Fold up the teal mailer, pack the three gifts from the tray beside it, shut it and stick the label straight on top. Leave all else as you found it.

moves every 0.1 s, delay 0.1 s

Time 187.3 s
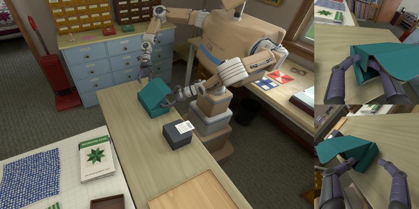C544 R480669479502557418419549532056t500463646i500536647e511599576 L510672433410544503489471595000t500496644i500479645e575594389

R476492459505485496500
R486501456505489497500
R495506457504492498500
R505508462502495499500
R513510469
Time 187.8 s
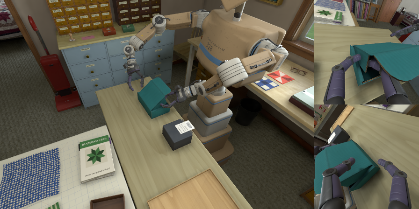C544 R474670458523562425417553519056t500463646i500536647e510607541 L510672433410544503489471595000t500496644i500479645e575594390

R517511474
R516509480
R510504489
Lt500485490i500517495
hold
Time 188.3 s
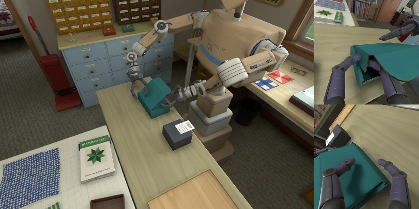C544 R479674449522562425417553519056t500463646i500536647e512609536 L510672433410544503489471595000t500496644i500479645e575594390

hold
hold
hold
R502498502
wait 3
R505501505499503495500
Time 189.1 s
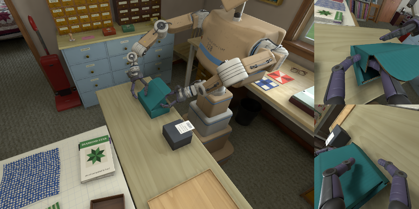C544 R479674449522562425417553519056t500463646i500536647e512609536 L510672433410544503489471595000t500496644i500479645e575594390

R508504509498506491500
R508505510498505493500
R506503507
R504502503499501500500
R503500501
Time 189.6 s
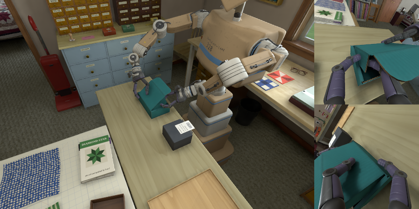C544 R481677452522558421423560523056t500463646i500536647e511611542 L510672433410544503489471595000t500496644i500479645e575594390

hold
hold
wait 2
Rt500500501 L501499500500500500500
hold
hold
